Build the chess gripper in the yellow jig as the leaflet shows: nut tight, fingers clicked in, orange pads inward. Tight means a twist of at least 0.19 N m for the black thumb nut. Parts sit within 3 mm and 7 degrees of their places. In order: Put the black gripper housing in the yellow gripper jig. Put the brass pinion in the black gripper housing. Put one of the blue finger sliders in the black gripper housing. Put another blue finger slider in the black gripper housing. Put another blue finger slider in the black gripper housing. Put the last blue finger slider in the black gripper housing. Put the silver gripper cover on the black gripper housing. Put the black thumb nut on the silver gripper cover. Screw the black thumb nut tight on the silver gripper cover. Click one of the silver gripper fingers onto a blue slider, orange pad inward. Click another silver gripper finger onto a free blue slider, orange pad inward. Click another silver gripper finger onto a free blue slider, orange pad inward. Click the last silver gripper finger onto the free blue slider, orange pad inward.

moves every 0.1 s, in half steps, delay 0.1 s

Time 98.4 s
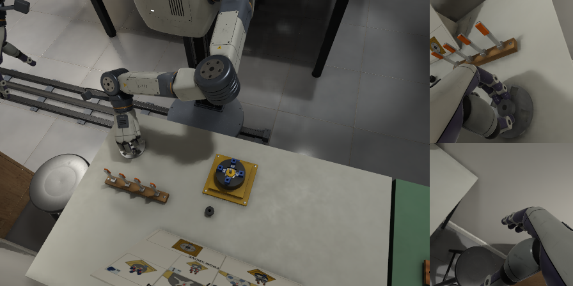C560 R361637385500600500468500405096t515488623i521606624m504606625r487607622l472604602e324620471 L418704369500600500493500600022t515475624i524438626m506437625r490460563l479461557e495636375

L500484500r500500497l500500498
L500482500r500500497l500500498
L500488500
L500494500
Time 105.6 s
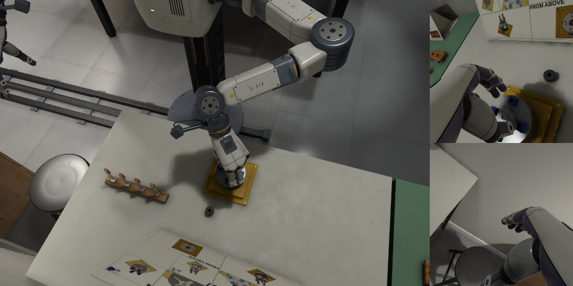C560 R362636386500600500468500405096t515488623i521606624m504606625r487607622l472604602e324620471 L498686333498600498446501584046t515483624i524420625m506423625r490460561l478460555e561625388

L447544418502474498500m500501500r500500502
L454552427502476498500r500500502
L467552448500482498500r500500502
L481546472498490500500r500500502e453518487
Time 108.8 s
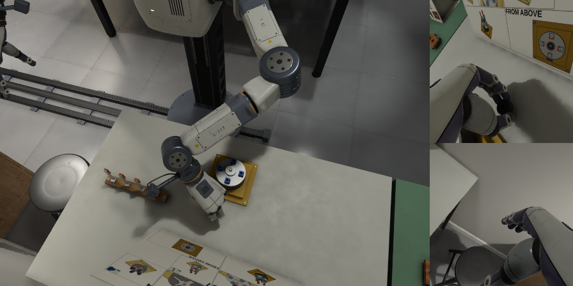C560 R361637385500600500468500405096t515488623i521606624m504606625r487607622l472604602e324620472 L485701312500600500428500570019t515471624i524439625m506437625r490460559l479461554e534633376

L500496502
L503482506500496500500r499499499l500499499
L510466515500492500500t501488497r499499499l500499499
L521450530500484500500
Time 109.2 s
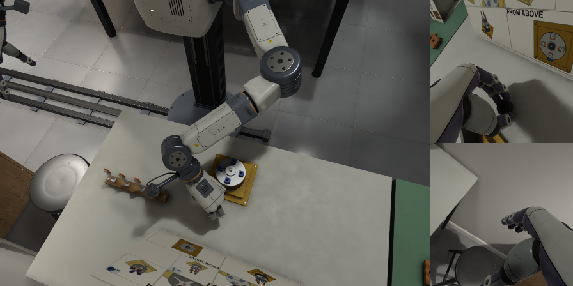C560 R361637385500600500468500405096t515488623i521606624m504606625r487607622l472604602e324620472 L485700313500600500428500569018t515471624i524439625m506437625r490459557l479460552e534632376

L529444545502478498500r500499499l500499499e531470507
L536442556502472498500t501487496i498506498m500507497r500499499e537470512
L542448561502468498500e535480512
L541456563504468500500e535476514
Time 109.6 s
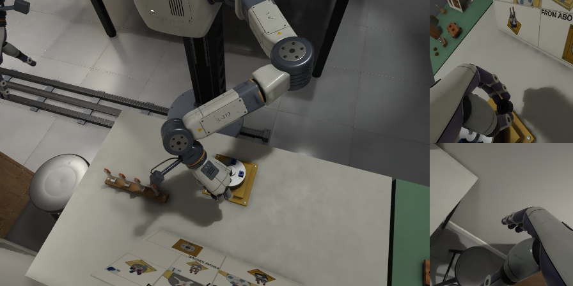C560 R361637385500600500468500405096t515488623i521606624m504606625r487607622l472604602e324620471 L491688322500600500418500557018t515471624i524439625m506437625r490458556l478458551e541627378

L542466561504468500500r500499500e531468513
L535482552504472498500e525468513
L526496541504478498500e517472510
L515514526502486498500e508486505
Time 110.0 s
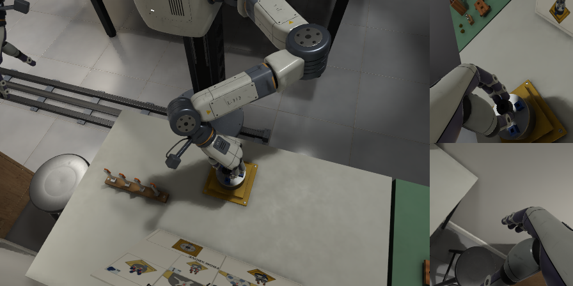C560 R361636385500600500468500405096t515488623i521606624m504606625r487607622l472604602e324620472 L499681334500600502407499537018t515471624i523439625m506437625r490457556l478458551e548621381

L507522511e498492500
L502516502e500498500
hold
L500502500502500500500
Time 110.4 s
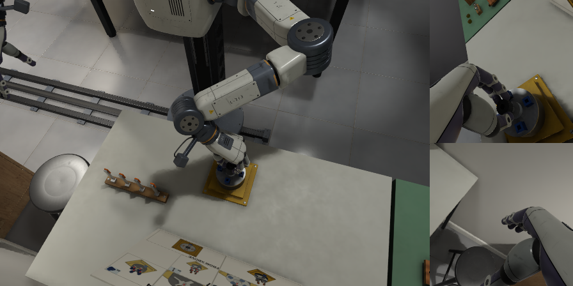C560 R361637385500600500468500405096t515488623i521606624m504606625r487607622l472604602e324620471 L501684338500600502405500532018t515471624i523439625m506437625r490457556l478458551e549619381

hold
Lt500487496
L500502500
L500506500502500500500e496492500
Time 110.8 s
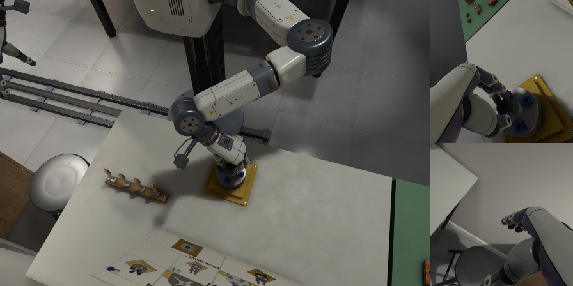C560 R361637385500600500468500405096t515488623i521606624m504606625r487607622l472604602e324620471 L501684338500600503405499532018t515471624i523439625m506437625r490457556l478458551e549619381

L500506500e494484499
L500504498e496488500
Le498494500
L500504500
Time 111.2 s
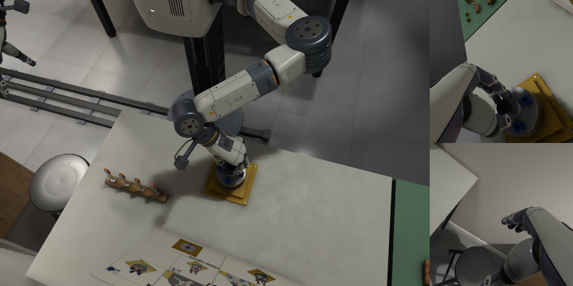C560 R361637385500600500468500405096t515488623i521606624m504606625r487607622l472604602e324620471 L501685338500600504405499532018t514471624i523439625m506437625r490457556l478458551e548617381

L500506500
L500506500
hold
Li500505499m500507497
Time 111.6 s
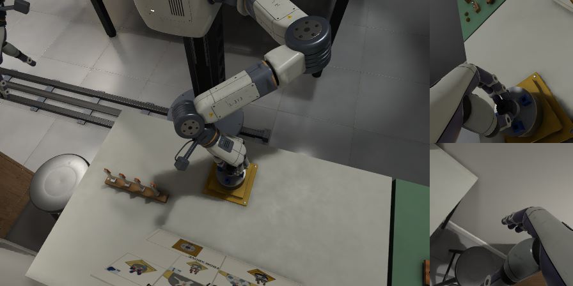C560 R361637385500600500468500405096t515488623i521606624m504606625r487607622l472604602e324620471 L501686338500600504405499532018t514471624i523439625m506437625r490457556l478458551e547617381

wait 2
L500500500500522500500
L500500500500548500500
L500500500500574500500
L500500500498592500500e564492537
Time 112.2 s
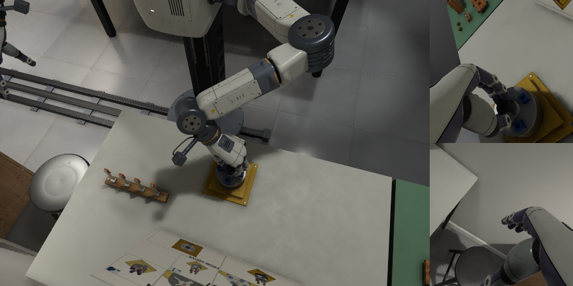C560 R361637385500600500468500405096t515488623i521606624m504606625r487607622l472604602e324620471 L501686338501600504412499547018t515471624i524439625m506437625r490457556l478458551e550617382

L500500502498602502500
L500500502500602502500
L500502502500604502500e580512563
L500502502500602502500
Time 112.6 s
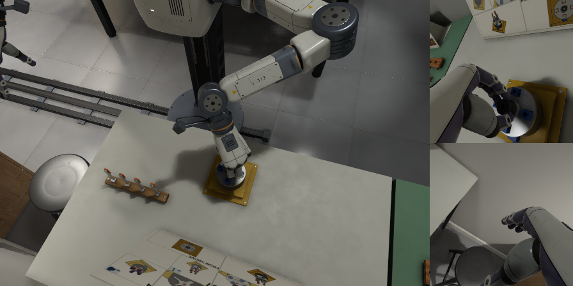C560 R361637385500600500468500405096t515488623i521606624m504606625r487607622l472604602e324620472 L501686338503600502466499594018t515471624i524439625m506437625r490457556l478458551e566617392

L502500502500596502500
L502500500500590502500
L502502500500584502500
L502502500500576502500e516500520
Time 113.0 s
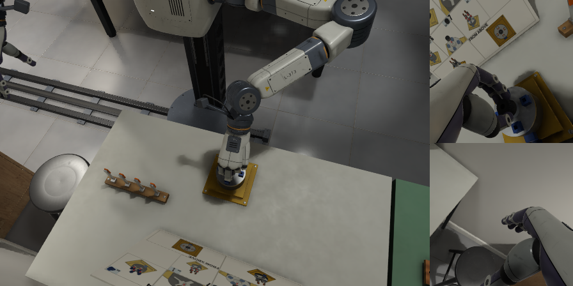C560 R361637385500600500468500405096t515488623i521606624m504606625r487607622l472604602e324620472 L501687338504600500536499593018t515471624i524439625m506437625r490457556l478458551e578620404

L502502500502570502500
L502500498502568502500
L502500498502568502500
L502500498502568502500
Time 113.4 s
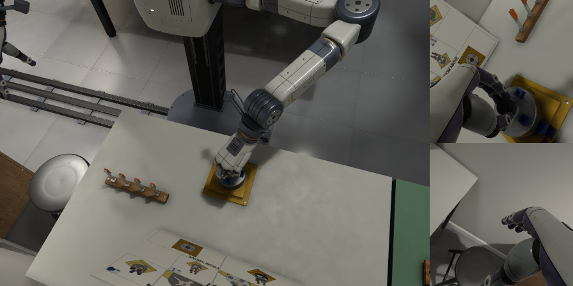C560 R361637385500600500468500405096t515488623i521606624m504606625r487607622l472604602e324620472 L501687338503600498580499561018t515471624i524439625m506437625r490457556l478458551e580621406

L502502498502576502500
L502502500502584500500
L502500500502590500500
L500502498504598500500t498488497i499506498
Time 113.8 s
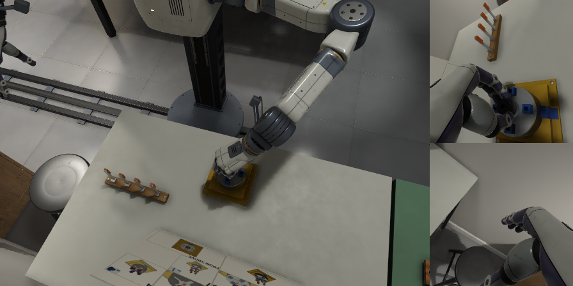C560 R361637385500600500468500405096t515488623i521606624m504606625r487607622l472604602e324620472 L501687339501600497600499509018t515470624i524438625m506437625r490457556l478458551e575623400

L500502498504602500500e425506435
L500500498502604500500
L500500498502604498500e412498442
L500502498502604498500
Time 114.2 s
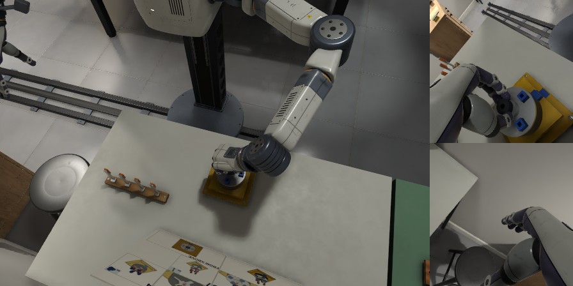C560 R361636385500600500468500405096t515488623i521606624m504606625r487607622l472604602e324620472 L501687338499600498579499439018t515471624i524438625m506437625r490457556l478458551e561624388

L498500498502604496500
L498500500502604496500e421494465
L498502500502604496500
L498500500500606496500e448488482
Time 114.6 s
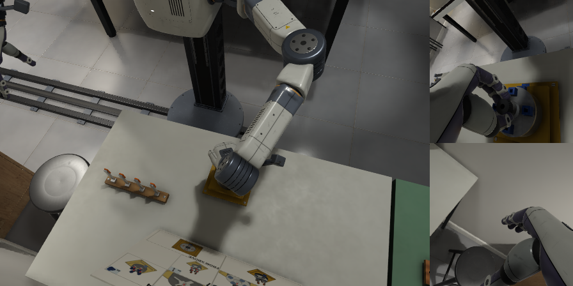C560 R361636385500600500468500405096t515488623i521606624m504606625r487607622l472604602e324620471 L502687338499600499514499401018t514471624i524439625m506437625r490457556l478458551e545624379

L498500500500588498500
L498500500502550498500t500487496
hold
L500500502500502498500
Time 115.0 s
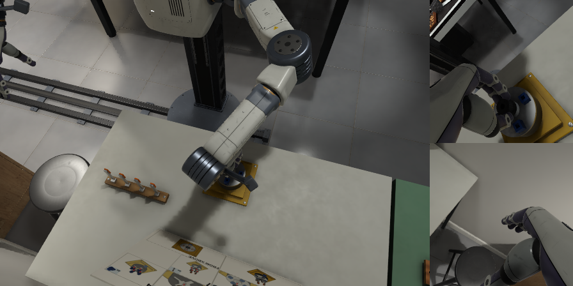C560 R361637385500600500468500405096t515488623i521606624m504606625r487607622l472604602e324620471 L501687338499600500457499410018t514471624i524439625m506437625r490457556l478458551e537622377

hold
hold
hold
L500500500500496500500t500492498i499503499m500505498
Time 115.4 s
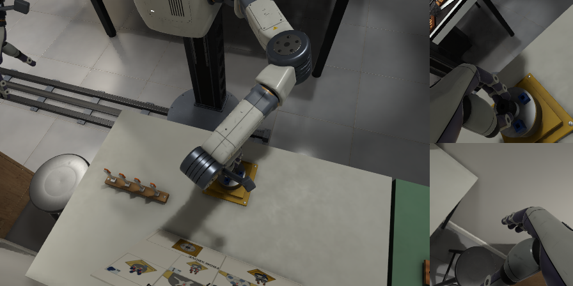C560 R361637385500600500468500405096t515488623i521606624m504606625r487607622l472604602e324620471 L501687338500600500455500411018t514471624i524439625m506437624r490457556l478458551e537622377

L500500500500490500500t500499500i500501500m500501500
L500500502500478500500t500502500i500498500m500498500e500498498
L500500502500462500500t500503500i500497500m500497500
L500500500500432500500i500497500
